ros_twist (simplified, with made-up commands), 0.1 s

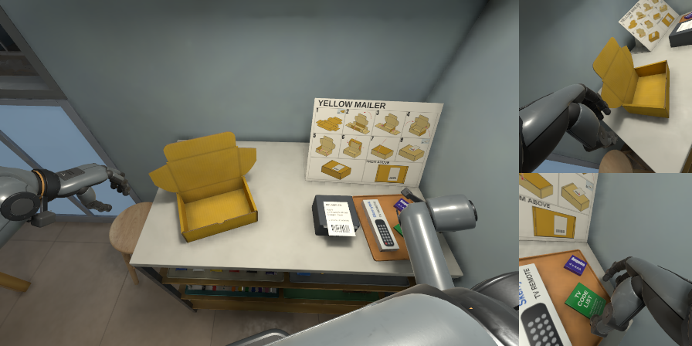R 279 -576 77, 0 1 -100, 22 -98 0, 45, tips 17 5 121, 27 88 123, 6 44 75, -13 40 67. L 529 230 221, 7 -8 -99, -72 69 -11, 34, tips 17 -22 124, 26 -72 125, 6 -72 125, -15 -72 121. Base. Head -17 50. Camera 124 -23 692, 61 -19 -77, -29 -96 0

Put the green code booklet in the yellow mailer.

right_twist: {linear: {x: 0.010, y: -0.004, z: -0.056}, angular: {x: 0.00, y: 0.00, z: 0.00}}
right_gripper: {position: 0.045}
right_thumb: {thumb_x: 0.000, thumb_y: 0.000, thumb_z: 0.000}
right_index: {index_x: 0.000, index_y: 0.000, index_z: 0.000}
right_middle: {middle_x: 0.000, middle_y: 0.000, middle_z: 0.000}
right_ring: {ring_x: 0.000, ring_y: 0.000, ring_z: 0.000}
left_twist: {linear: {x: 0.000, y: 0.000, z: 0.000}, angular: {x: 0.00, y: 0.00, z: 0.00}}
left_gripper: {position: 0.034}
left_thumb: {thumb_x: 0.000, thumb_y: 0.000, thumb_z: 0.000}
left_index: {index_x: 0.000, index_y: 0.000, index_z: 0.000}
left_middle: {middle_x: 0.000, middle_y: 0.000, middle_z: 0.000}
left_ring: {ring_x: 0.000, ring_y: 0.000, ring_z: 0.000}
cmd_vel: {linear: {x: 0.000, y: 0.000}, angular: {z: 0.00}}
head: {pan: 0.00, tilt: 0.00}
